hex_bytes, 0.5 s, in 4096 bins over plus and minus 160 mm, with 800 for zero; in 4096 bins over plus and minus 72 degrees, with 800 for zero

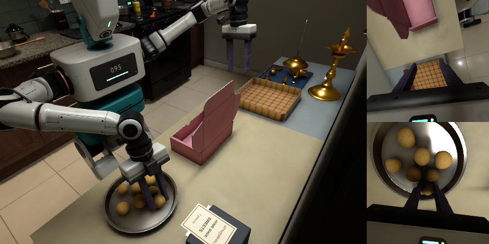R -103 590 395, 17 97 -19, 75 0 66, 36. L 207 396 873, 7 99 -14, -65 15 74, 68. Camera 613, -3 60 80, 100 5 0

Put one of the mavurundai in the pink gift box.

85D99842A7F47FB7E5BC68028007FE800800800840
